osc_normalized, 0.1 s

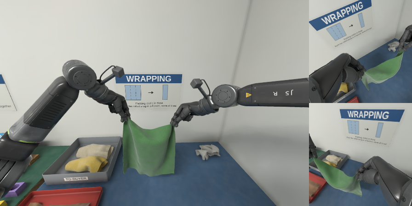R 519 -115 1200, -1 58 -81, 100 6 3, 0, tips 18 46 125, 24 54 127, 5 42 121, -10 42 56, -22 42 51. L 515 92 1229, -6 -32 -94, -99 15 2, 0, tips 17 -49 122, 26 -53 126, 5 -36 119, -10 -43 56, -22 -42 51. Base. Head -3 16. Camera 106 -5 1431, 95 -5 -31, -5 -100 0

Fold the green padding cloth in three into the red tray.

[0.005, -0.045, 0.019, -0.059, 0.006, -0.017, 0.99, 0.000, 0.000, 0.000, 0.000, 0.000, 0.000, 0.000, 0.000, 0.000, 0.000, 0.000, 0.000, 0.000, 0.000, 0.000, -0.008, 0.009, -0.015, 0.023, -0.008, 0.023, 1.00, 0.000, 0.000, 0.000, 0.000, 0.000, 0.000, 0.000, 0.000, 0.000, 0.000, 0.000, 0.000, 0.000, 0.000, 0.000, 0.000, 0.000, 0.000, 0.000, 0.000]
